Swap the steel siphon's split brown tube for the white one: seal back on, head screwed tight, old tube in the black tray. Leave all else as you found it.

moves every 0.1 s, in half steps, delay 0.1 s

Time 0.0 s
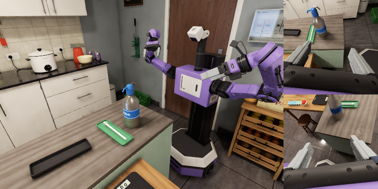C527 R516567529485565425405512529094e517591629 L572564408430553548568531566094e660590420

hold
R500496500 L500498500
R500490500e500490500 L500490500e500490500
R500478500e500478500 L500478500e500478500
R500466500e501466502 L500466500e500464500
R501456502e500456500 L501454502e500456500
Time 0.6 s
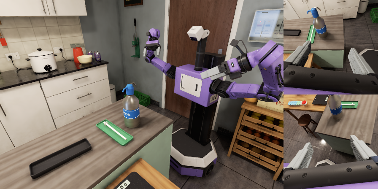C527 R516566529485565425405512529094e517590629 L572562408430553548568531566094e660589420

R501444502e500448497 L500444500e497448500
R500438500e499442496 L500436500e496442501
R500438500e500442497 L500438500e496442501
R500444500e502444499 L500444500e498444501
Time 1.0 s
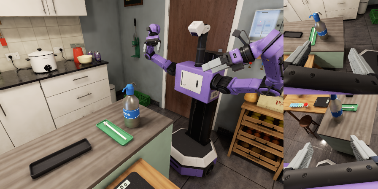C527 R516555529485565425405512529094e517578628 L572552408430553547568531566094e659577421

R500448500e500448500 L500448500e500448500
R500448500e500448500 L500448500e500448500
R500446500e500448500 L500446500e500448500
R500450500e500450500 L500450500e502450499
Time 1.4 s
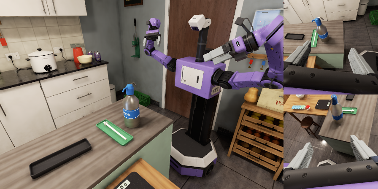C527 R516547529485565425405512529094e517571628 L572543408430553547568531566094e659570421

R500448500e500448500 L501448502e500448500
R500452500e500450500 L501452502e503450500
R500448500e500450500 L500448500e500450500
R500450500e500450500 L500452500e502450499
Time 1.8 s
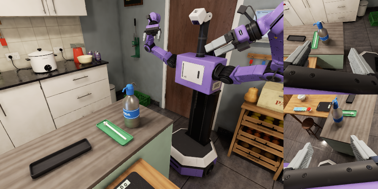C527 R516537529485565425405512529094e517560628 L572533408430553547568531566094e659559421

R500450500e500450500 L500450500e500450500
R500450500e500450500 L500450500e500450500
R501450502e500450500 L500448500e500450500
R501448502e500448500 L500448500e500448500
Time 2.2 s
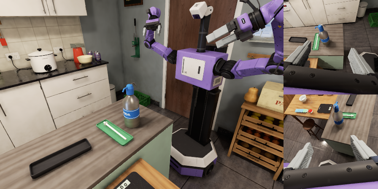C527 R516528529485565425405512529094e517551628 L572524408430553547568531566094e659550421

R500448500e500448500 L500448500e500448500
R500450500e501450502 L500450500e500450500
R500452500e500452500 L500452500e500452500
R500454500e500454500 L498454501e502454499
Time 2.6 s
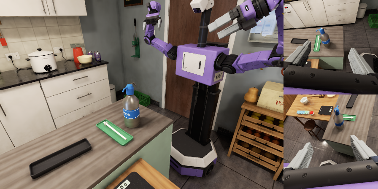C527 R516520529485565425405512529094e517544628 L572516408430553547568531566094e659543421

R500456500e500454503 L500456500e504454499
R500462500e500458506 L500462500e507458499
R500474500e501470504 L500474500e507470499
R500486500 L500486500
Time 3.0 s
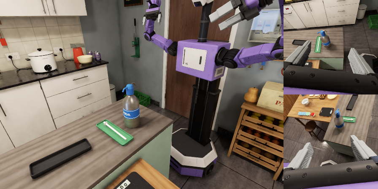C527 R516512529485565425405512529094e517536629 L572509408430553547568531566094e660535420

hold
hold
L500498500
hold
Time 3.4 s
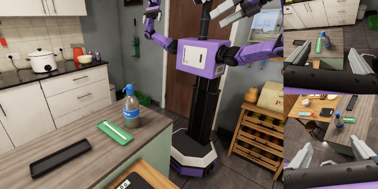C527 R516510529485565425405512529094e517534629 L571507408430553547568531566094e660533420

R501498502
hold
B507500507
B521500519
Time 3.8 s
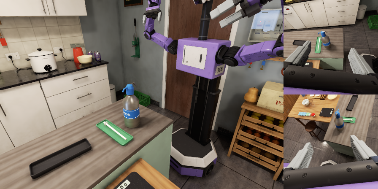C527 R516510529485565425405512529094e517534629 L572507408430553547568531566094e660533420

B537501533
R488504486 L489506488 B549502544
L490508485 B556503551
B559503553
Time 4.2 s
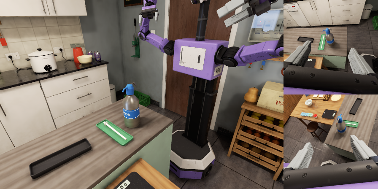C527 R506510509493565424403512519094e493534604 L573507394425553540561531573094e660533414

B556503550
B548502542
B536501531
B521500517
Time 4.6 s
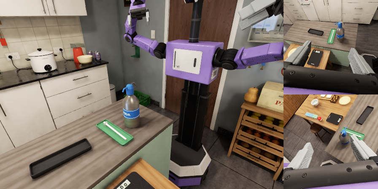C527 R496511481503565424401512507094e474534579 L577507375421553530552531580094e661533409

L501496510
hold
L505494512
hold
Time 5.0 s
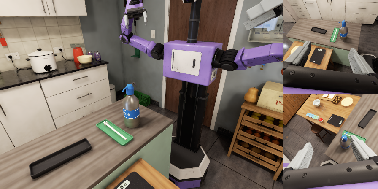C527 R494510475505565424401512504094e469534572 L579507372420553528549531581094e661533406

hold
hold
hold
hold
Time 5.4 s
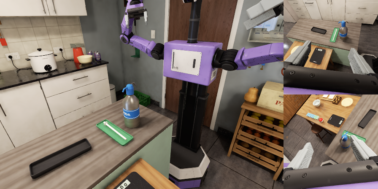C527 R494510474505565424401512504094e469534572 L578507371420553528549531581094e661533407

hold
hold
hold
R496516490506504498496 L480520507503494500500
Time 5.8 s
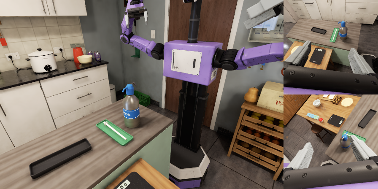C527 R494510475505565424401512504094e469534572 L579507372420553528549531581094e661533407

R494532484513508497490 L459540520503488500500
R490546477520514496500 L435564533506482500500
R488554471522516494495 L422576539507478502500
R488558468523516493500 L414586541508476503500
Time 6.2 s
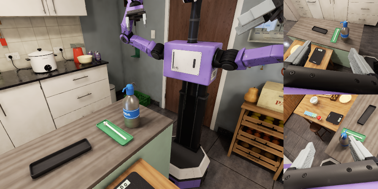C527 R493516472502571429401514510079e469532569 L571514375418553523543530585094e665539407

R487560467523516493495 L411588544508476503500
R488560468524516495500 L410588547510478505500
R486558469524518495500 L409588548511482506500
R489558470524518495500 L409586551511484509500
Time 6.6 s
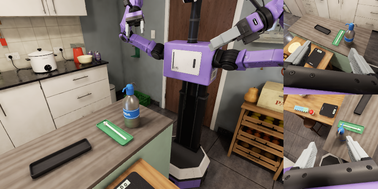C527 R491525467499579439403515521074e469530565 L557528382415551515531527591094e668543407

R488560468524518495496 L407586549512488514500
R488560468524516495500 L407586552513492515500
R488560468523516496500 L407584552514496517500
R488560468522516494500 L407584552516498518500
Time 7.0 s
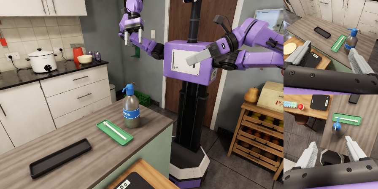C527 R489537461496588453407514534070e468525557 L539545392410543511522521595094e665546405

R488560468523518493500 L409584553516500521500
R488562468523518493500e498490449 L411588554516504521500
R489560467524518495500 L416590555516508521500
R489562467524516495500 L420594554517514520500
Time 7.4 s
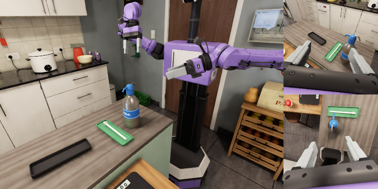C527 R487546456496594465411513545070e469523551 L525557400407533515520516597094e659547401

R488562465524516495500 L426598555519520518500
R490564464522516494500 L433602554519528518500
R488566462522516494500 L441604554519534518500
R490564464522516494500 L451602551517538517500
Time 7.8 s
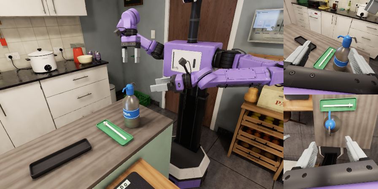C527 R485559449496598481417508556070e469521538 L510576411407519531533507594094e644566394

R489560467522516494500 L461598547518540514500e431638518
R492554470517514495500 L469592543518540514500
R493548474516512497500 L473588542516540512500
R494538478513508497500e504512459 L478574535512534511500
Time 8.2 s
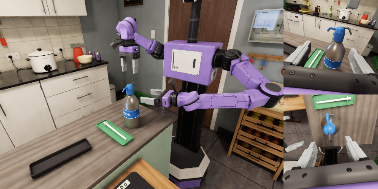C527 R483569443499600494423503564070e471521527 L503593419416507554554502584094e631588398

R494528484509506498500e502512466 L483558529509526508500
R496516490504504499500 L489534518507516505500
hold
hold
